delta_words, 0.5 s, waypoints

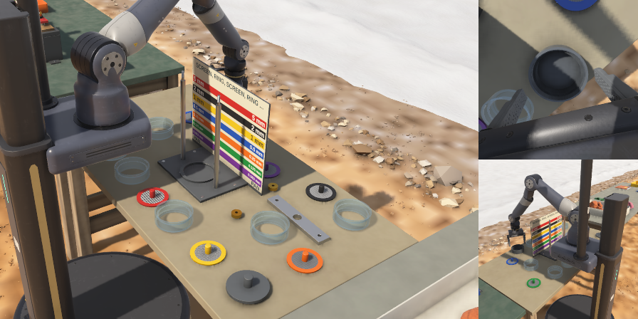R 22 903 1767, 0 100 0, -9 0 100, 110. Base. Camera 975, 3 53 85, 100 -5 0

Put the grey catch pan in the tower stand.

R down 16 tipaway 0 B500500500
